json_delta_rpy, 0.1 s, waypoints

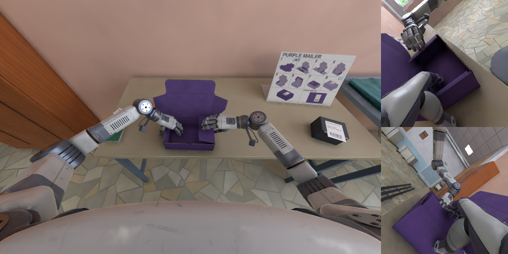R 494 -100 858, 21 60 -77, -12 80 59, 72, tips 15 4 125, 21 92 125, 4 90 125, -13 89 121, -28 91 109. L 509 114 798, 1 2 -100, 4 100 2, 92, tips 15 6 124, 21 -100 125, 4 -101 125, -13 -101 121, -28 -99 105. Base. Head 0 54. Camera 120 1 1402, 59 0 -81, 0 -100 0

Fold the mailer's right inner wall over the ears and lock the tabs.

{"right": {"position": {"x": 3.0, "y": 1.5, "z": -3.8}, "rotation": {"roll": -0.9, "pitch": -0.4, "yaw": -0.4}, "thumb": {"thumb_x": 0.1, "thumb_y": -0.1, "thumb_z": 0.0}, "index": {"index_x": 0.0, "index_y": -0.1, "index_z": 0.1}, "middle": {"middle_x": 0.1, "middle_y": 0.6, "middle_z": -0.1}, "ring": {"ring_x": 0.0, "ring_y": 0.2, "ring_z": 0.0}, "little": {"little_x": 0.3, "little_y": -0.4, "little_z": -0.3}}, "left": {"position": {"x": -0.9, "y": 0.2, "z": -10.0}, "rotation": {"roll": 1.5, "pitch": 0.2, "yaw": -0.1}, "grip": 0.99, "thumb": {"thumb_x": 0.6, "thumb_y": 0.0, "thumb_z": -0.1}, "index": {"index_x": 0.0, "index_y": -0.1, "index_z": 0.0}, "middle": {"middle_x": -1.1, "middle_y": -8.1, "middle_z": 0.7}, "ring": {"ring_x": 0.1, "ring_y": -1.0, "ring_z": 0.3}, "little": {"little_x": -0.4, "little_y": -1.5, "little_z": -0.8}}, "base": {"forward": 0.0, "left": -0.3, "turn_left": -0.1}, "head": {"pan": -0.1, "tilt": -0.1}}
